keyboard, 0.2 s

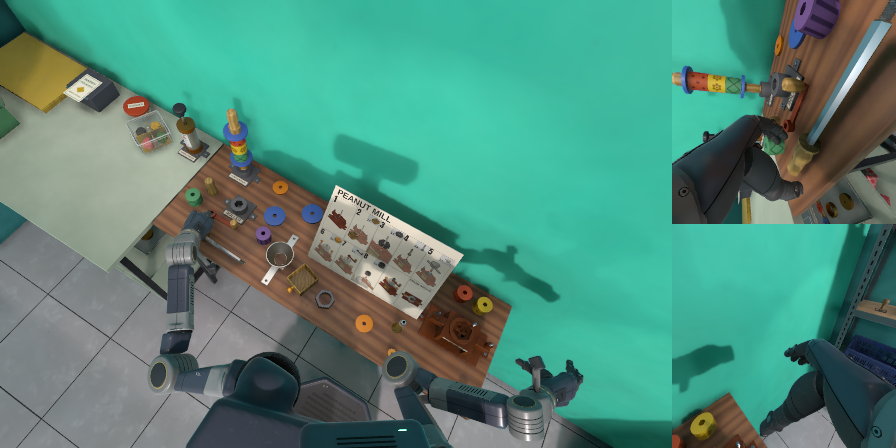R 612 982 100, 20 81 55, 98 -19 -8, 96, tips 15 -12 123, 21 106 124, 4 106 125, -13 107 122, -28 104 102. L -353 1197 532, -49 80 34, -56 0 -83, 68, tips 15 -5 125, 24 -88 126, 6 -88 125, -10 -40 67, -22 -39 60. Base. Camera 1245, 8 90 43, 100 -9 0

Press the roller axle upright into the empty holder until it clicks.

-
